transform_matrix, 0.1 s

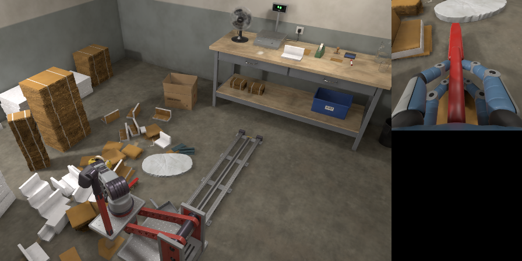R 679 -388 53, -1 -84 -55, -100 1 0, 15, tips 19 -16 146, 18 15 146, -18 4 145, -18 -5 146. Base. Camera -798 861 2169, 39 -69 -61, -87 -50 0
matrix: -0.001 -1.000 -0.006 0.679 -0.546 0.006 -0.838 -0.388 0.838 0.002 -0.546 0.053; gripper: 0.015; thumb: 0.019 -0.016 0.146; index: 0.018 0.015 0.146; middle: -0.018 0.004 0.145; ring: -0.018 -0.005 0.146
base: 0.000 0.000 0.000

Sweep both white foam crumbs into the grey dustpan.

matrix: -0.085 -0.985 -0.149 0.676 -0.535 0.171 -0.827 -0.383 0.841 0.010 -0.541 0.053; gripper: 0.000; thumb: 0.019 0.013 0.131; index: 0.017 -0.027 0.117; middle: -0.018 -0.033 0.115; ring: -0.018 0.032 0.116
